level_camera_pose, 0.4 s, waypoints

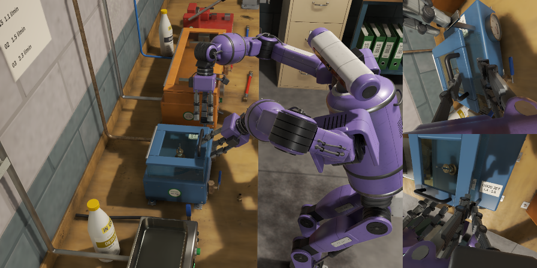R -1 953 1166, -4 93 -37, 13 37 92, 11. L 25 976 1025, -64 72 25, 73 68 -9, 44. Camera 1193, -1 67 74, 100 1 0
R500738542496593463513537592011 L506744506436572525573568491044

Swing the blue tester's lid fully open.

R500738542495593463511537592007 L505744506435572525573568491044
